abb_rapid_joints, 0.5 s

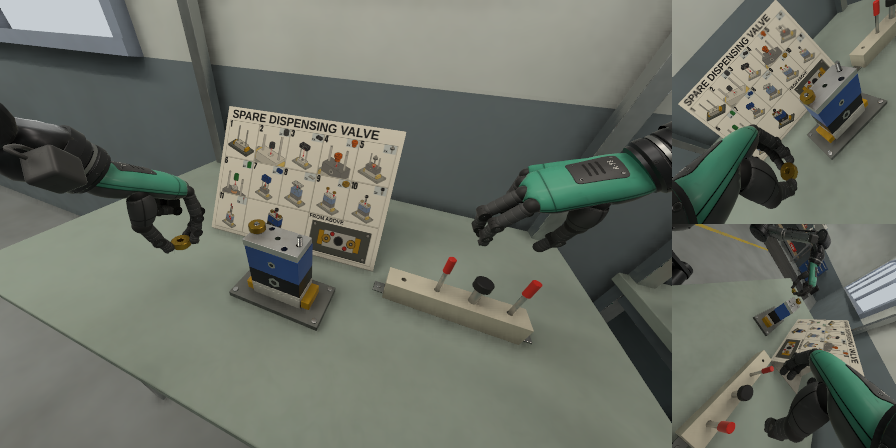R joints 146 109 -96 127 115 -86 -43, 377 -354 182, 25 -11 -96, 44 90 2, 64, tips 15 7 124, 23 86 125, 7 86 125, -10 40 66, -22 39 59. L joints 70 39 -31 111 70 -93 2, 536 124 126, 1 1 -100, -67 74 0, 18, tips 14 -27 124, 25 -60 126, 6 -61 125, -10 -43 56, -22 -42 51. Torso joints 144. Base. Head -16 22. Camera 206 -25 375, 77 -25 -59, -26 -96 7
T_ROB_R: MoveAbsJ [146.2,109.0,-95.8,126.9,115.2,-85.8,-43.2], vmax, fine, tool0;
T_ROB_R: g_MoveTo 63.6;
T_ROB_R: Set_thumb [14.9,7.3,124.4];
T_ROB_R: Set_index [23.3,86.0,125.2];
T_ROB_R: Set_middle [6.7,85.9,125.0];
T_ROB_R: Set_ring [-9.7,40.2,65.7];
T_ROB_R: Set_little [-21.6,39.3,59.2];
T_ROB_L: MoveAbsJ [70.5,38.9,-30.8,111.0,69.9,-93.4,2.4], vmax, fine, tool0;
T_ROB_L: g_MoveTo 18.3;
T_ROB_L: Set_thumb [14.3,-27.2,124.5];
T_ROB_L: Set_index [24.6,-60.4,126.4];
T_ROB_L: Set_middle [5.8,-60.5,125.1];
T_ROB_L: Set_ring [-10.5,-42.7,56.0];
T_ROB_L: Set_little [-22.0,-41.7,50.7];
Set_torso [143.9];
Set_base [0.0,0.0,0.0];
Set_head [-15.8,21.6];

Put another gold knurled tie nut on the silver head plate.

T_ROB_R: g_MoveTo 63.3;
T_ROB_R: Set_thumb [14.7,6.7,124.4];
T_ROB_R: Set_index [23.3,85.9,125.2];
T_ROB_R: Set_middle [6.7,86.5,124.9];
T_ROB_R: Set_ring [-10.0,40.3,65.5];
T_ROB_R: Set_little [-21.4,39.2,59.2];
T_ROB_L: MoveAbsJ [85.3,23.7,-38.7,109.5,68.5,-100.8,17.3], vmax, fine, tool0;
T_ROB_L: g_MoveTo 3.5;
T_ROB_L: Set_thumb [16.3,-43.2,120.5];
T_ROB_L: Set_index [22.5,-49.1,122.7];
T_ROB_L: Set_middle [5.7,-54.9,122.5];
T_ROB_L: Set_ring [-10.3,-42.6,56.2];
T_ROB_L: Set_little [-21.6,-41.7,50.5];
Set_base [0.2,0.0,0.0];
